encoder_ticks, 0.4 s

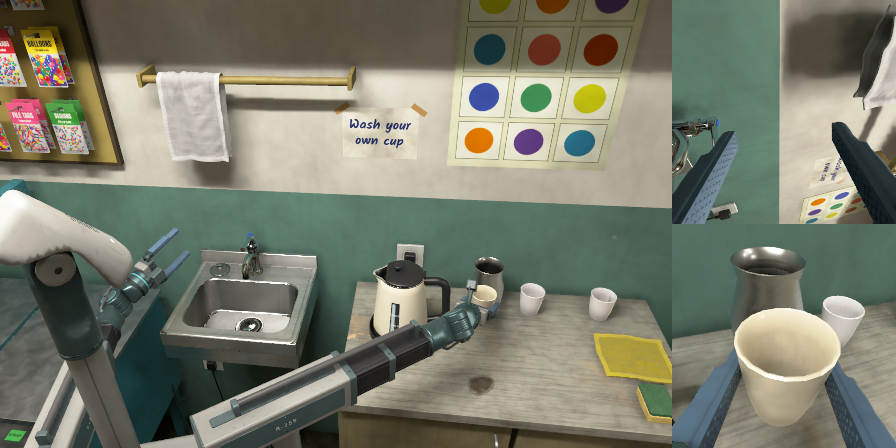R joints 72 83 83 49 -36 125, 390 -857 130, 68 -62 -39, -68 -74 0, 62. L joints -7 3 46 -69 40 -16, 660 -50 279, 69 -69 23, -16 16 97, 80. Torso joints 555. Camera -656 -270 1130, 83 -14 -54, -19 -98 -3
2863,83,83,2604,1633,3473,62,1969,3,46,1264,2503,1862,80,555

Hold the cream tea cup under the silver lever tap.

2879,80,80,2637,1611,3433,52,1969,3,46,1265,2503,1861,80,555
